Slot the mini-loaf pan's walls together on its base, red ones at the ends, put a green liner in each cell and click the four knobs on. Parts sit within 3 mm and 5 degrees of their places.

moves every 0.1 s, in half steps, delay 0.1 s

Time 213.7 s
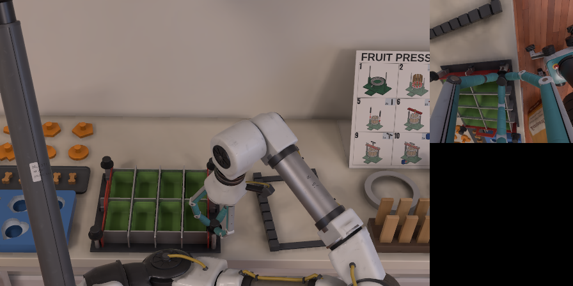C542 R509765478489597523438511422015t500487698i512507699m487508699e576737408

R498522498
R498520498
hold
hold
hold
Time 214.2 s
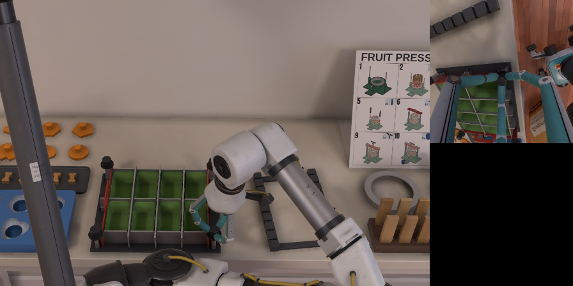C542 R509770478489597523438511423015t500487698i512507699m487508699e576739407

Rt500518494m528484486
hold
hold
R498506498
R498512498
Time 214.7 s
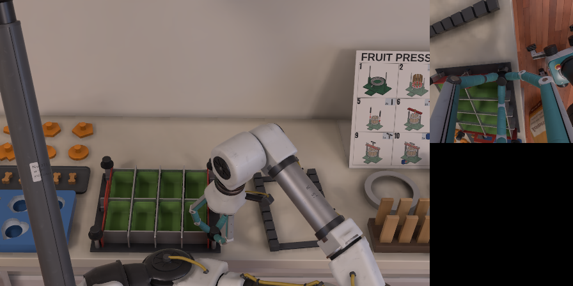C542 R509770478489597523438511423015t500487698i512507699m487507699e576739407

R500520498
R498526498
R498530498t500521492i475486489m526485488
R498534500
R498532500
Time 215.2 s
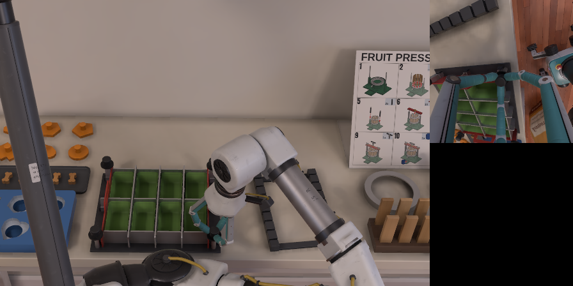C542 R509772478489596524437512423014t500485699i509505695m486505698e576741406

R498528502i479488493
hold
hold
hold
R498516502
R498504500
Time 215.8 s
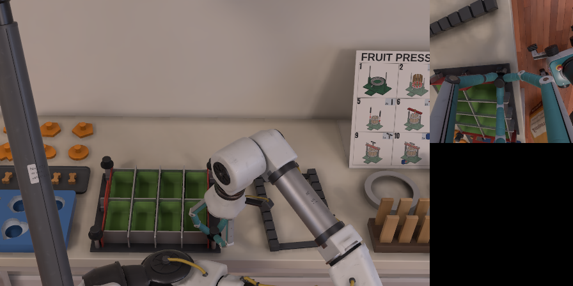C542 R509772478489596524438512423013t500486698i509505694m486505698e576741406

R498496498
R498492498
R498490498
R497492496
R497494496502500500500t500517494i482489493m524487490
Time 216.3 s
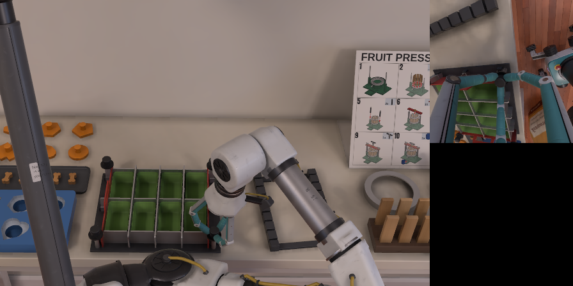C542 R509771478489597523438511423014t500486698i510506696m486507699e576740406

Rt500515495i484490495m521489492
Rt500518494i481489493m524487490
Rt500520493i478487491m526486489
Rt500510497i489494496m514493495
Rt500500499i499500500m500501500
R498498498t500499500i501501500m499501500
R498500498t500499500i501501500m499501500
R498496498t500499500i502501500m499501500
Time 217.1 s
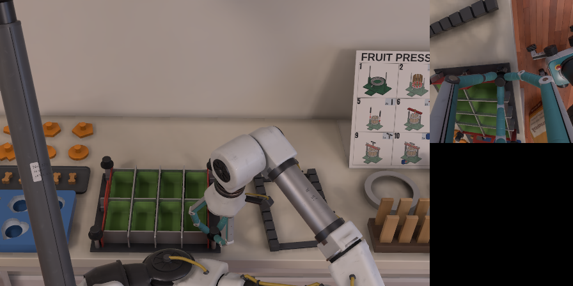C542 R509771478489597524438512423019t500483699i511506697m484508699e576740406

R498484498t500498500i502502500m498501500
R500466498t500491500i510506502m493505500e503490514
R502448498t500490500i514508502m492506500e502480518
R512426498t500492500i510506502e499474516
R526406499
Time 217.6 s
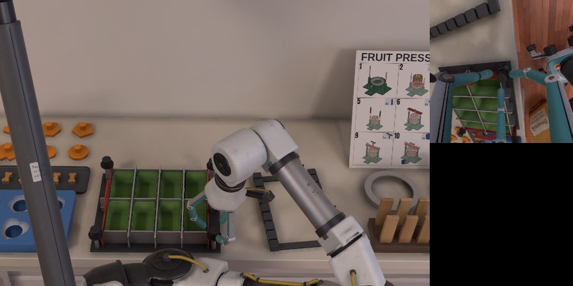C542 R509764478489597524438512423043t500472699i525514699m476513699e576736408

R545398499
R563400499
R567416501
R559436500e495492497
R543458499e494490489
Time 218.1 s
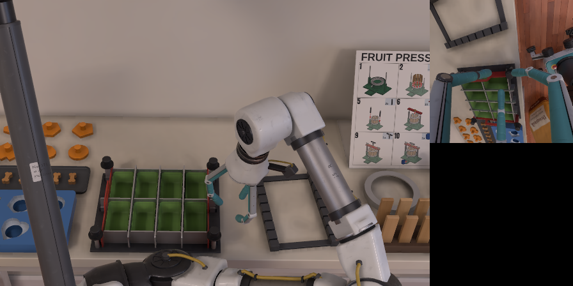C542 R520746478488596524438511423045t500471699i525515699m475514699e574732408

Re494492489
hold
hold
hold
hold
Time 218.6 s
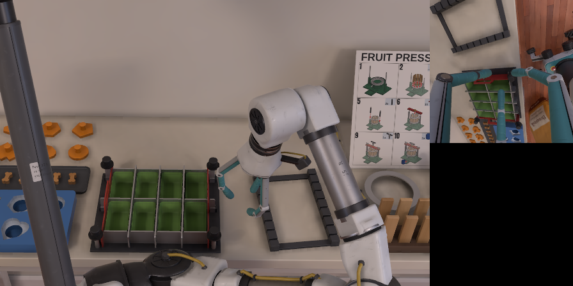C542 R524744478489597524438512423045t500471699i525515699m475514699e573730406

hold
hold
hold
hold
hold
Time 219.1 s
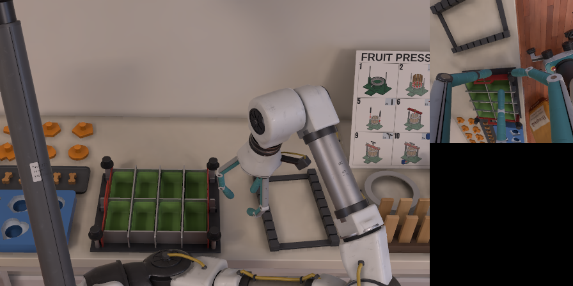C542 R524744478489597524438512423045t500471699i525515699m475514699e573730406

hold
hold
hold
hold
hold
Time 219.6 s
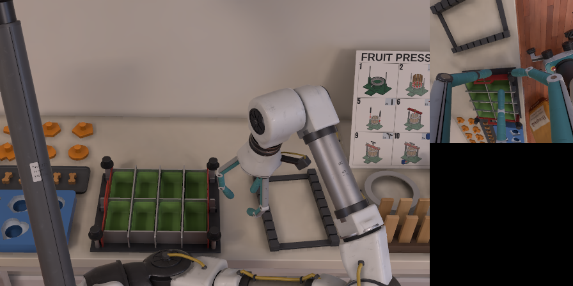C542 R524744478489597524438512423045t500471699i525515699m475514699e573730406

done
